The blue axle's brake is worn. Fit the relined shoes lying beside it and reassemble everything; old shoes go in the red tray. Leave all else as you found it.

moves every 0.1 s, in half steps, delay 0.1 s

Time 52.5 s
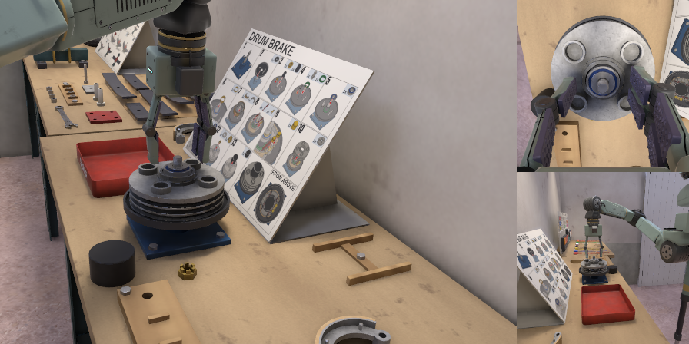C523 R471569431496600507590500544059e428524351

R500530500501500498500
R500530500
R500516500
hold
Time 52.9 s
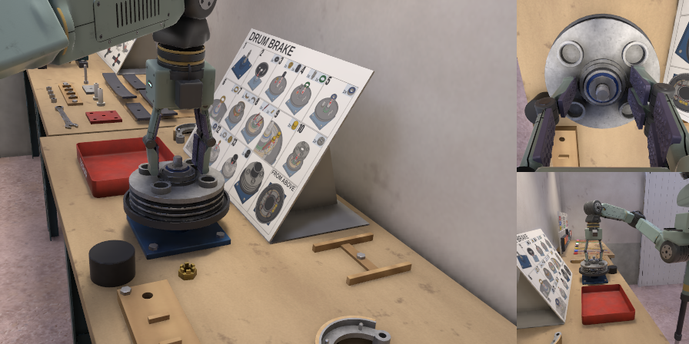C523 R471573431497600508590500544059e428526349

R500502500
R500500500500502500480
hold
hold
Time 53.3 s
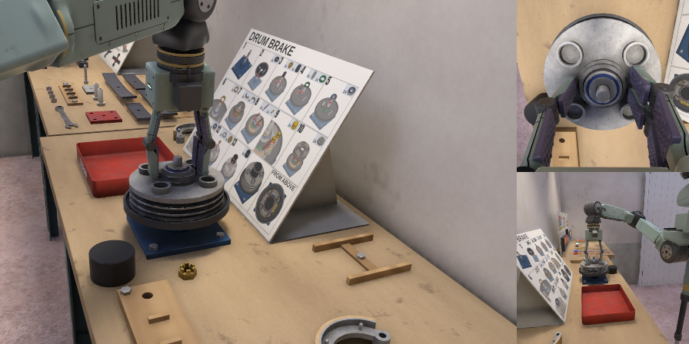C523 R471574431497600508590500544057e428527349

hold
hold
hold
hold
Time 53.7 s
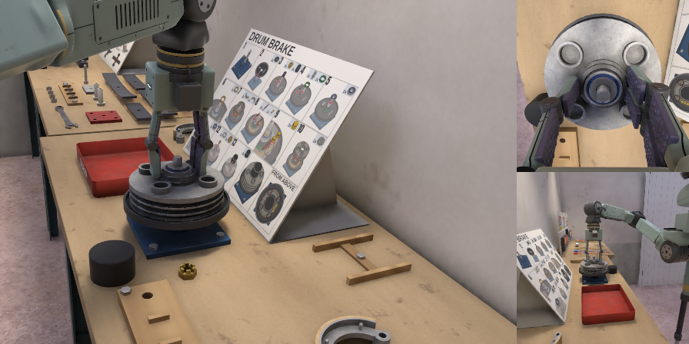C523 R471574431497600508590500544052e428526349

hold
R500494500
R500484500
R500460500
R500438500
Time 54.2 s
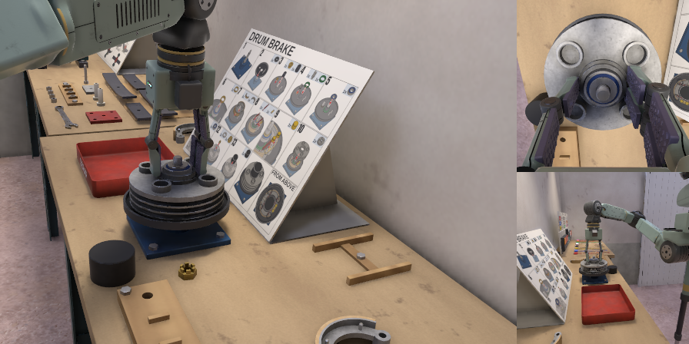C523 R471573431496600508590500544052e428526349

R500418500
R500410500
R503408499
R510418492
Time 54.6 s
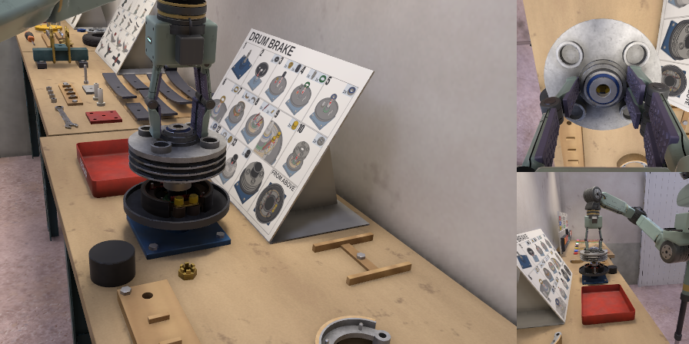C523 R471556431496600508590500544052e427521352

R532448471
R555484449
R569512437
R569528437500500500500
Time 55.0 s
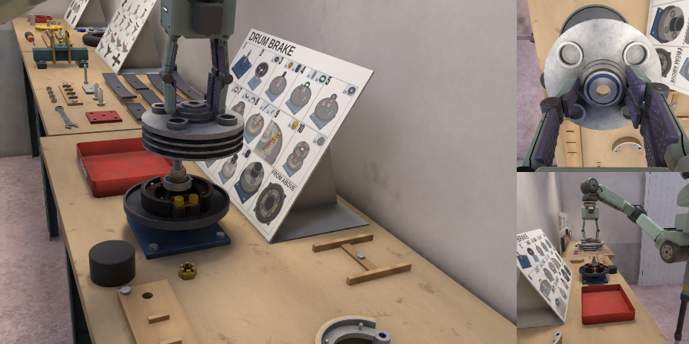C523 R479548424496600508590500544052e427518354

R565538444e509528489
R561546446e510526492
R559552447e511532490
R554558451e511534490
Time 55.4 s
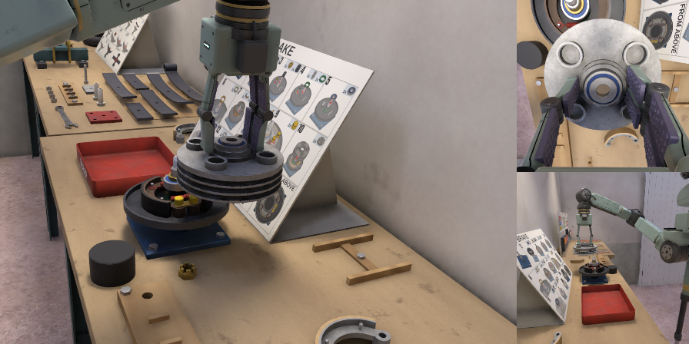C523 R493558412496600508590500544052e429524352

R547566458e511536490
R538572465e509538489
R524576480e506538487
R511574490
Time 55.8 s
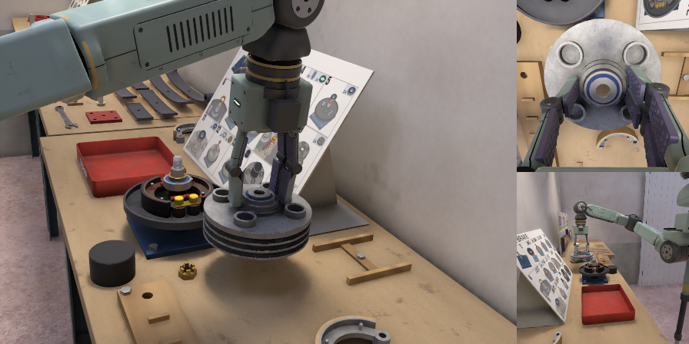C523 R502572404496600508590500544052e432532350

R501566498
R498556499
R497536501
R499514502
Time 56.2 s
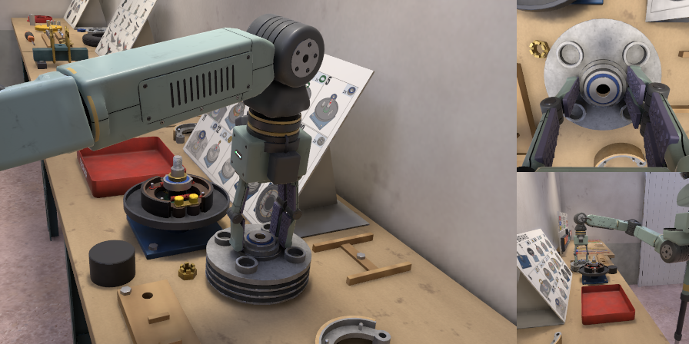C523 R503586403496600508590500544052e432540347

hold
hold
R500494500
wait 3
R500500500500500500510
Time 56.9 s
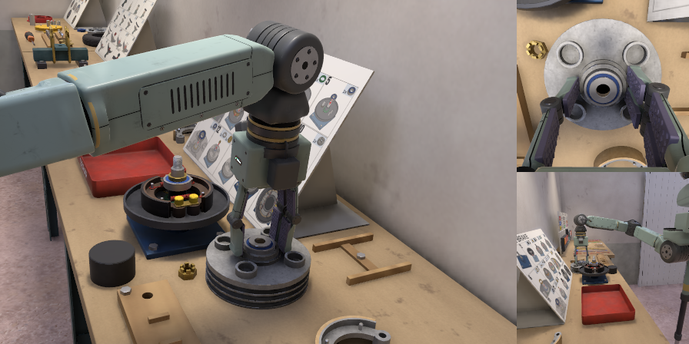C523 R503588404496600508590500544052e432541347

hold
hold
hold
hold
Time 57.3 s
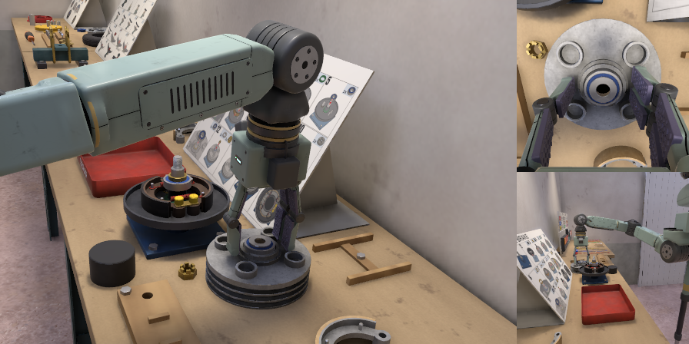C523 R503587404497600508590500544062e432541347

hold
R497480501
R496458502500506500460
R483434513498534499460
R468424525495566497460
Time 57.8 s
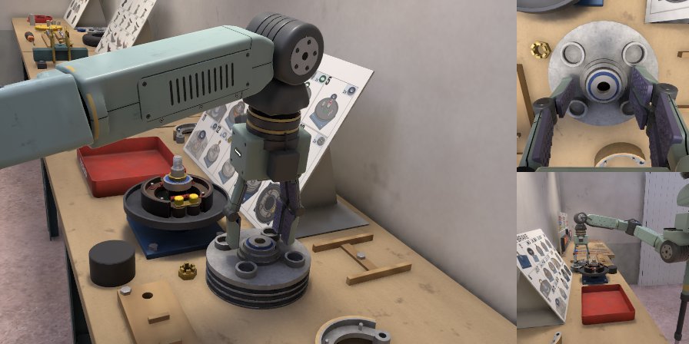C523 R502584404497600508591500543062e432539347

R451426541492586497460
R438432551494596499463e473436509
R429440557496600500500e481452512
R430450556494598501500e493468515
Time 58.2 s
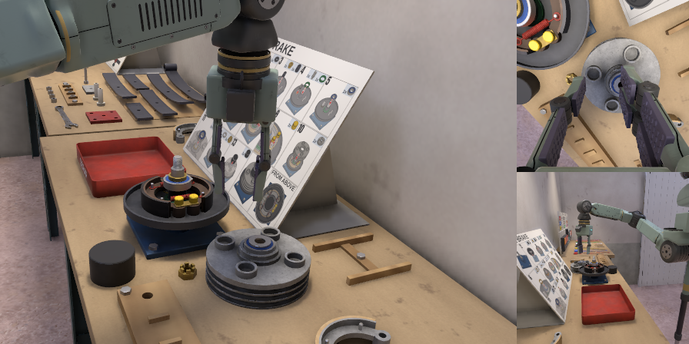C523 R493568411503600504599498487034e426525349

R435474552493592503500e509488515
R445502544493580503500e512496512
R468536525496550502500
R488558509
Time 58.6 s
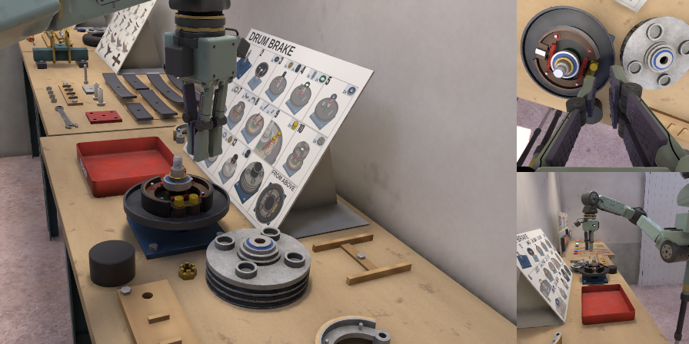C523 R479563422503600497572496430014e426521351

R499566502
R500554500
R500532500
hold
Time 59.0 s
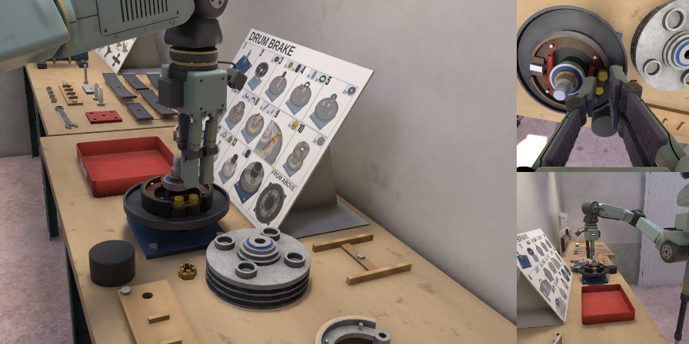C523 R478575423502600497565496424014e428525350

hold
hold
hold
R501512498503500499500
R503524499
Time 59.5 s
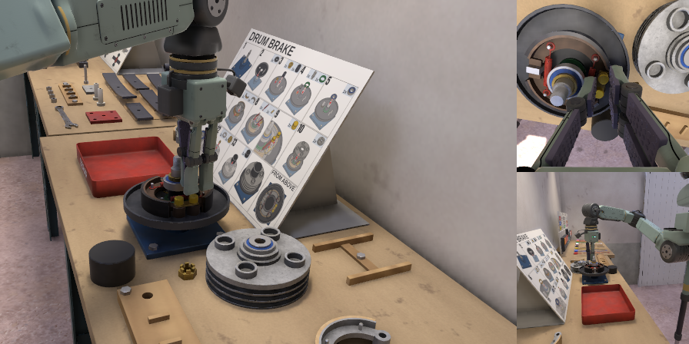C523 R478576423502600497565496424014e428525350

R501526498
R499516502
R499508502
R500506500
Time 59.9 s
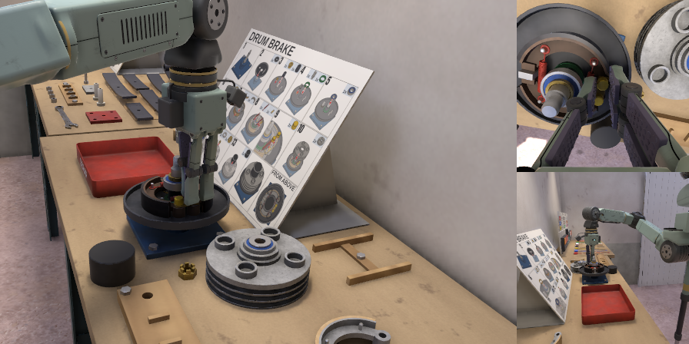C523 R478580423503600498565497424014e428528348

R500506500500500500486
hold
hold
hold
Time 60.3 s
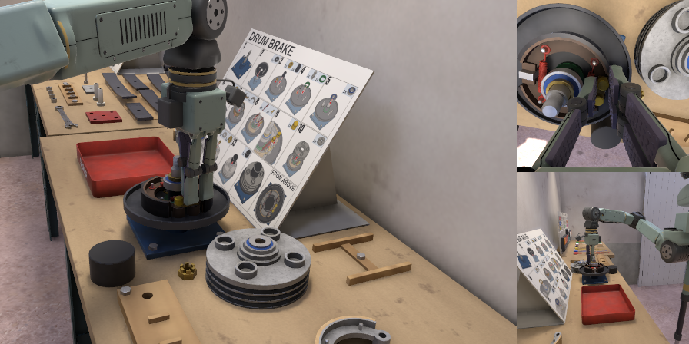C523 R478580423503600498565497424013e428528348

hold
hold
hold
hold
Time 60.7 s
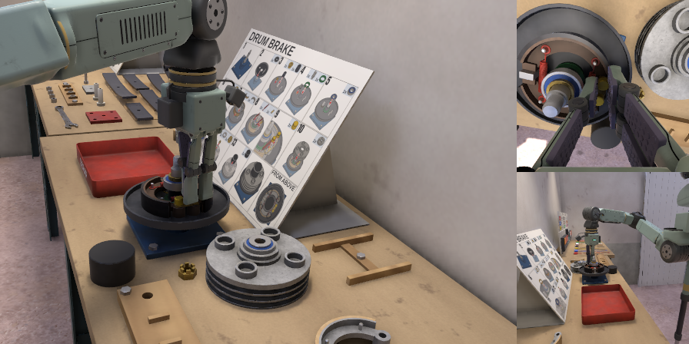C523 R478580423503600498565497424010e428528348

R500504500495500497500
R500504500491500495500
R499504502488500493500e506492509
R500504500490500494500e510504506
hold
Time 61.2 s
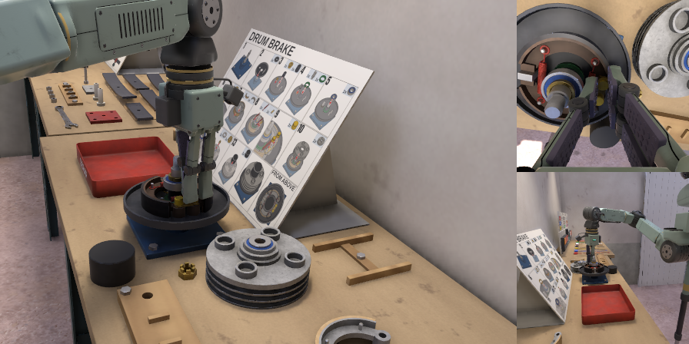C523 R478580423506600494565491425010e428526350

R500504500498500499500
hold
hold
R501500498
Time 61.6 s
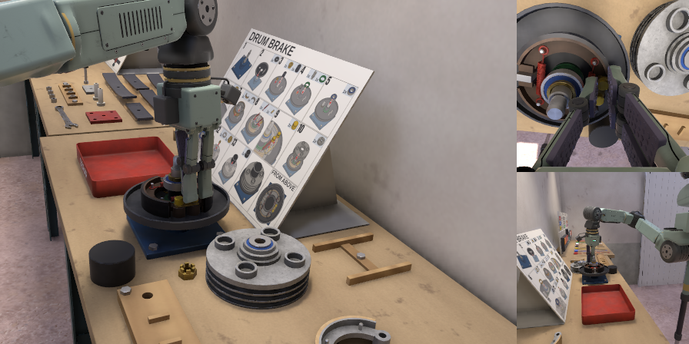C523 R478580423508599491565488425010e429526350

R501494498503500502500
R501484498
R501474498502500504500
R500456500
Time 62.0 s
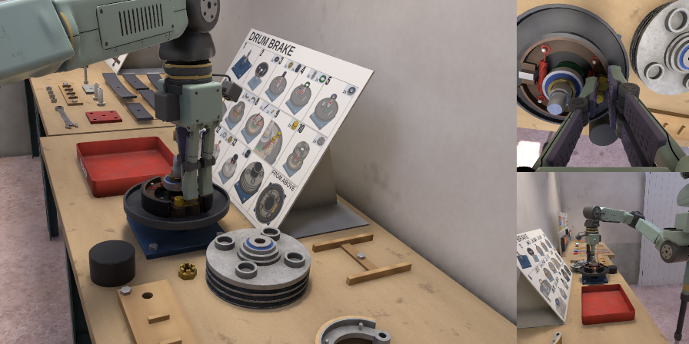C523 R478578423507600493565490425010e429527350

R500444504
R494432517500502500500
R489434538502504501500
R479464572502506501500e536490544
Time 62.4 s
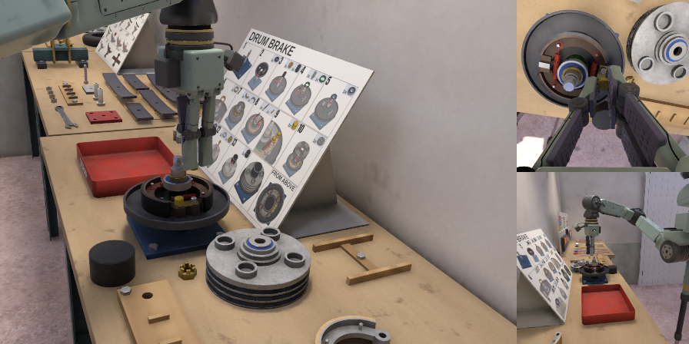C523 R477565425506600494564491424010e428522352

R472506598502506501500e559514553
R471542604502506504500e559516557
R470562601503508502500e550512557
R472574591503508502500e547520553
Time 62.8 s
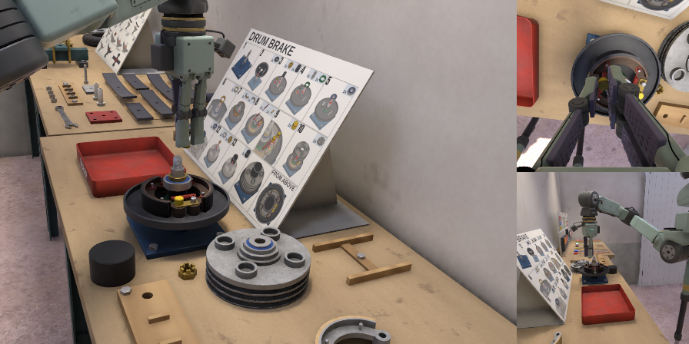C523 R472567444504600494561493421010e437522363

R476582581503508502500e556550546
R484588556503506502500e548562529
R492590532504504500500e530554512
R497582512e516540501
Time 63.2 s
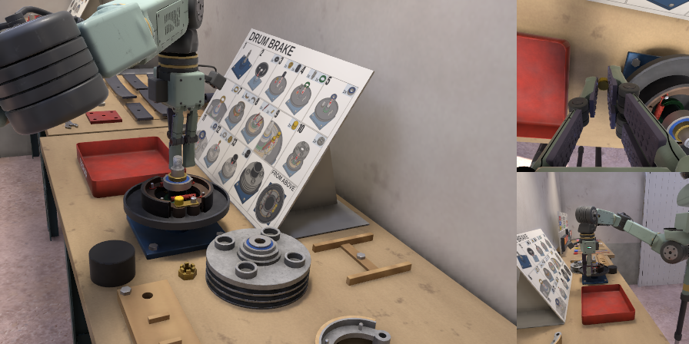C523 R467584459502600495557495418010e448529373

R498570503
R498546499
R501524498
hold
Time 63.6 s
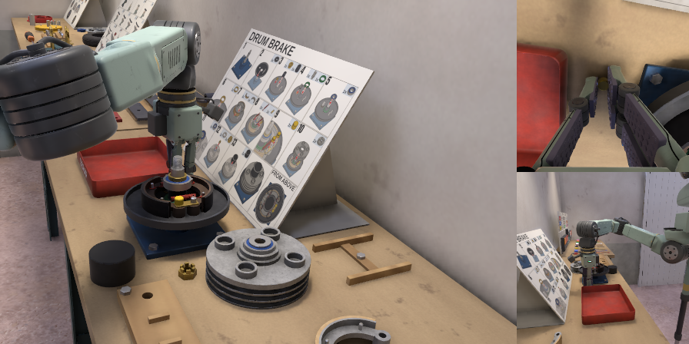C523 R467597460502600497557496418010e450536373

R500502500
hold
hold
R500500500500500500510
R500500500500500500508
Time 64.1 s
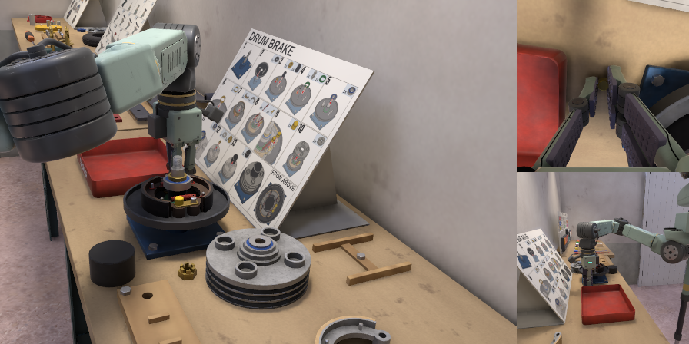C523 R467598460503600497557496418010e451537373

hold
hold
hold
hold
R500476500
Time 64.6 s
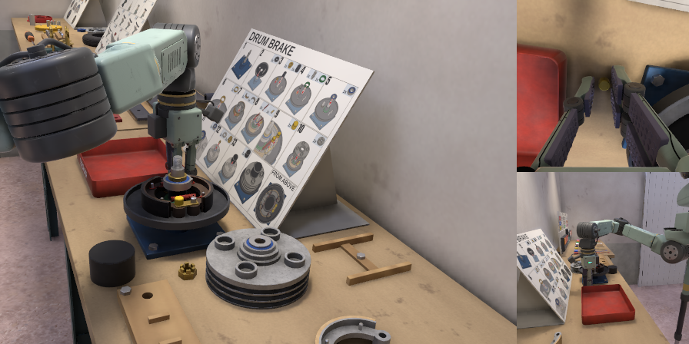C523 R467598460503600497557496418019e451537373

R500448500
R500426500
R500418496500502500496
R506410475500512500500
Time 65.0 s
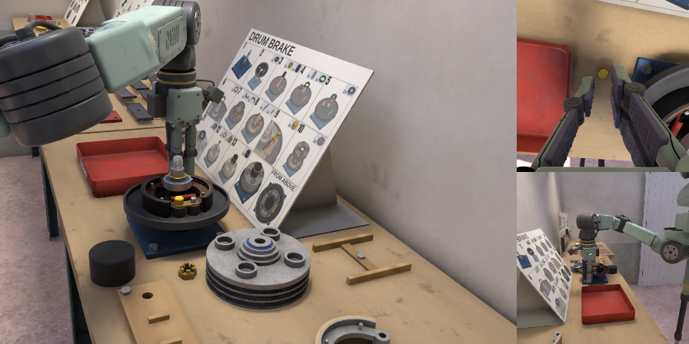C523 R467589460503600497557496418019e449532373

R507410450499520502500
R511422425499526502500
R514436410500526500500
R516446397500528500500e447492434
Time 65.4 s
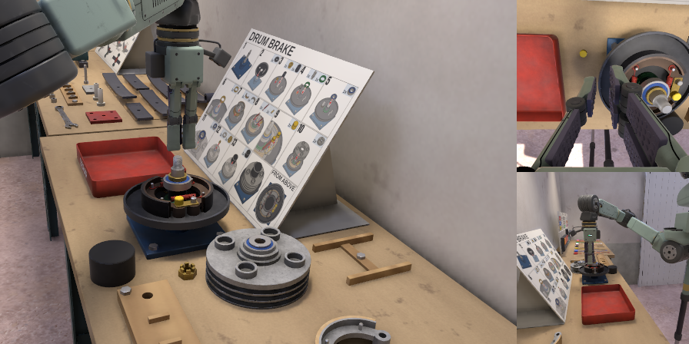C523 R469569448502600497544496410015e442525367

R517454393499528502500
R518474391499528502500
R514498401499524502500
R510534434500516500500
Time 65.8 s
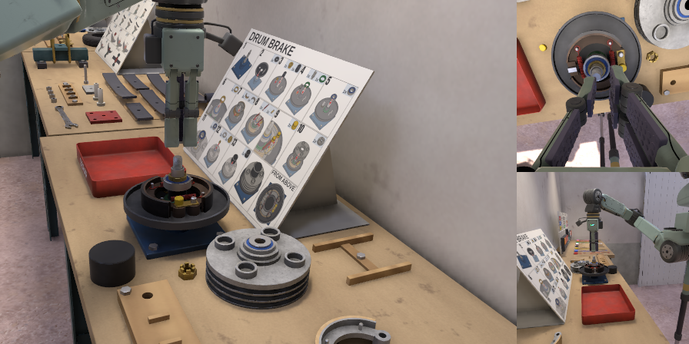C523 R472561427501600497526497403015e431524354

R505562473500508500500
R502572497
R500562500
R498536499
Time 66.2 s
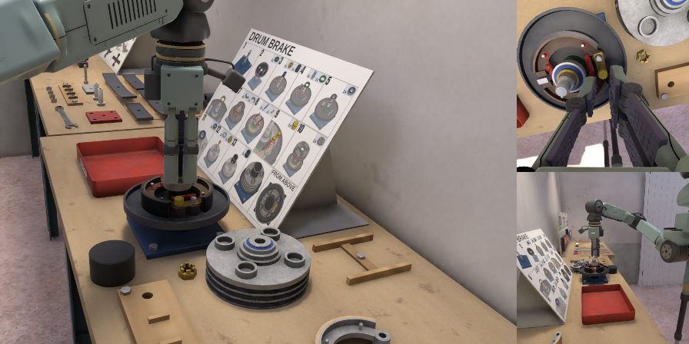C523 R473573421501600497520497402015e427529347

hold
hold
hold
R501512503498500499500
R501524503
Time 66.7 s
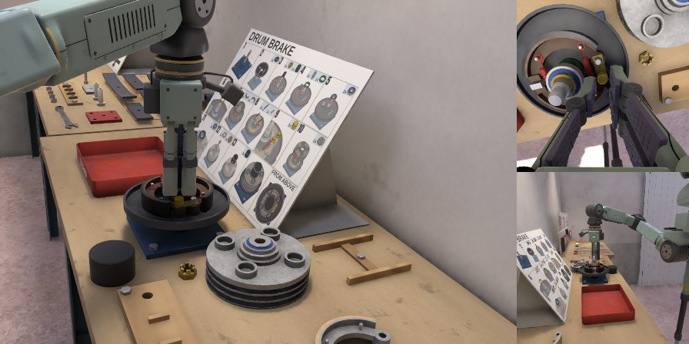C523 R473576420501600497520497402014e427531346

R501524503
R500516500
hold
R500506500499500502500
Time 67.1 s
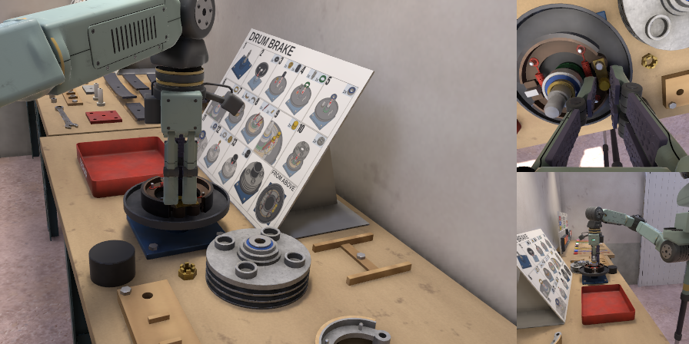C523 R473580421501600496520496402014e428532346

R500506500499500502485
hold
hold
hold
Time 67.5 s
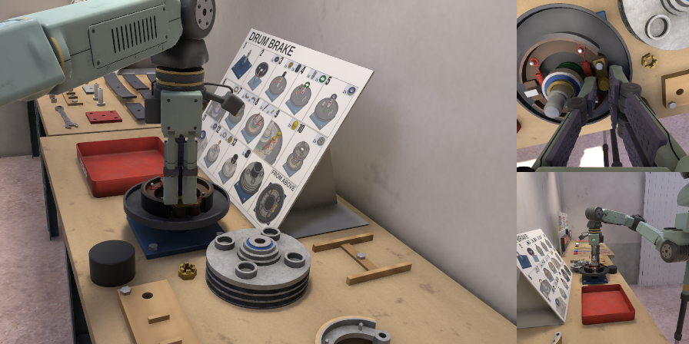C523 R473580421501600496520496402011e428532346

hold
hold
hold
hold
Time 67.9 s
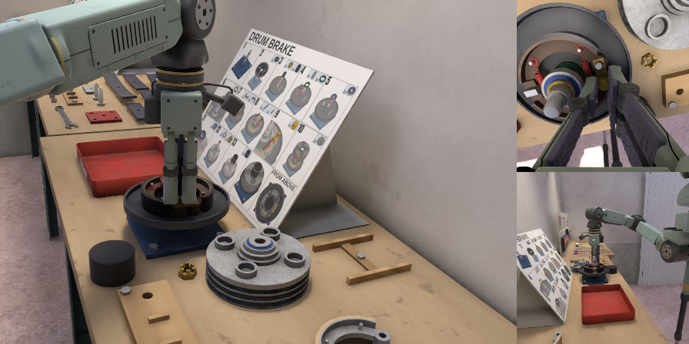C523 R473580421501600496520496402010e428532346

R500504500496500500500
R499504502491500499500
R501504503488500497500
R501504503489500498500
R499504502494500499500
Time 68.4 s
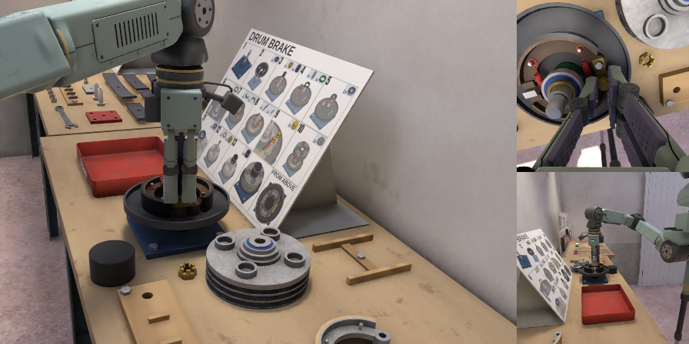C523 R473580421502600491520491402010e429530348

R500504500
hold
hold
R500500500502500501500
R500494500
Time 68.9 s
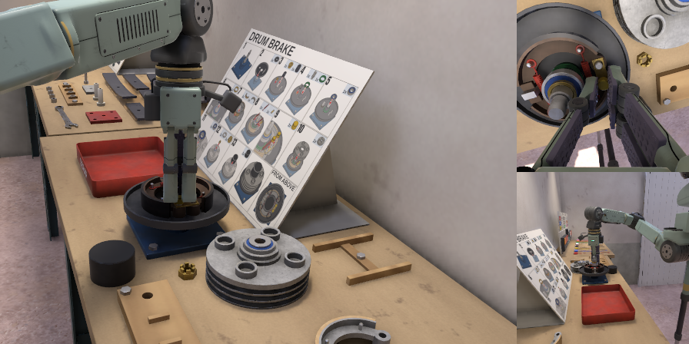C523 R473580421503599488520488403010e429529349

R500484500504500500500
R500472500504500500500
R500458500
R499442502502500501500
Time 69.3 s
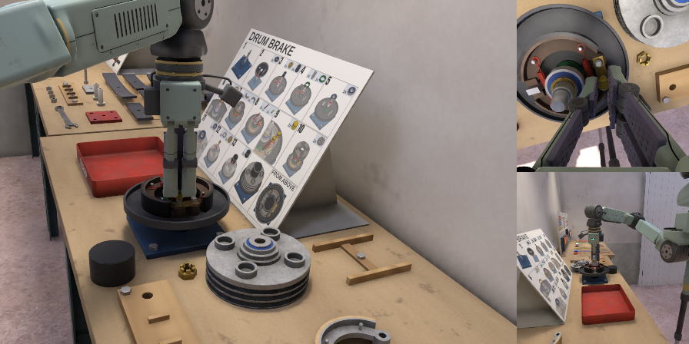C523 R473576421502600491520491402010e428528349

R491432515
R479434534502498501500
R460464565e518476535
R446504587502498501500
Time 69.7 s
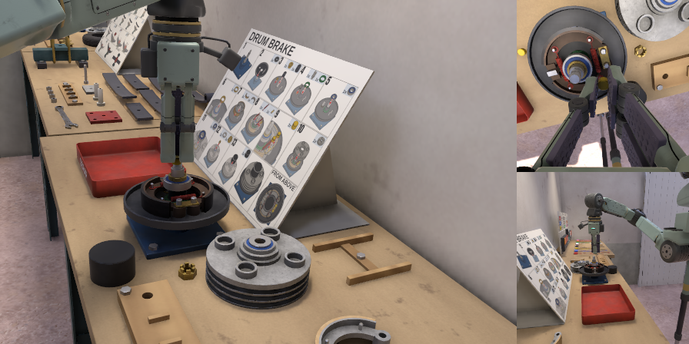C523 R472565423502600492520492402010e428522352

R440538597502496501500
R442556594503496502500e551516543
R447574585506496501500e560544540
R456584571e553546535
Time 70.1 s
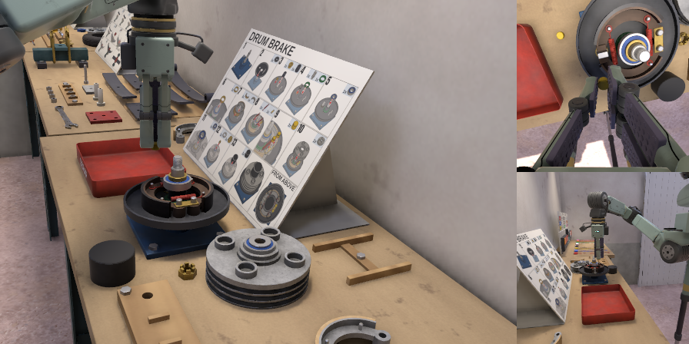C523 R460568443502600493523492403010e436521361

R468592548503498502500
R484590526
R496582507503498499500
R499572502
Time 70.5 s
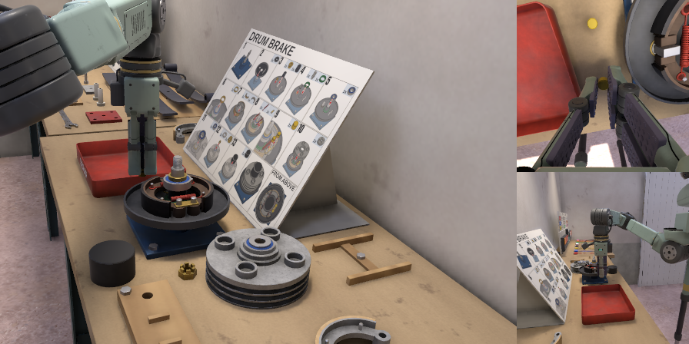C523 R453586454501600495524495403010e444529367

R500548500
R500524500
hold
R500502500
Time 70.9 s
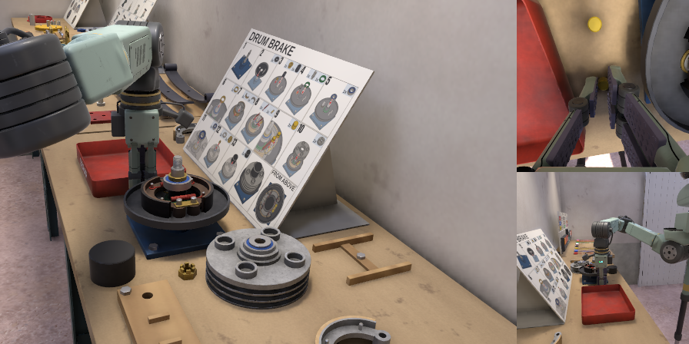C523 R453597454501600496525495403010e446533366

hold
hold
R500500500500500500510
R500500500500500500508
hold
